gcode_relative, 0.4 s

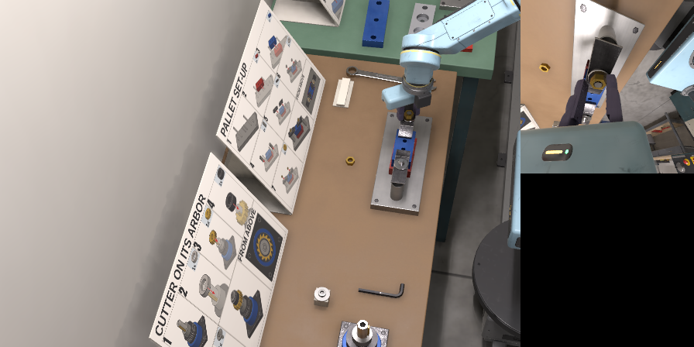R 450 70 111, 0 -1 -100, -86 -51 0, 29. Base. Camera 419 1350 1617, 19 -56 -81, -97 -22 -7

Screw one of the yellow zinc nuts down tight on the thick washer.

G91 G1 X2.1 Y0.1 Z0.2 A-0.1 B0.0 C4.1 S0.2
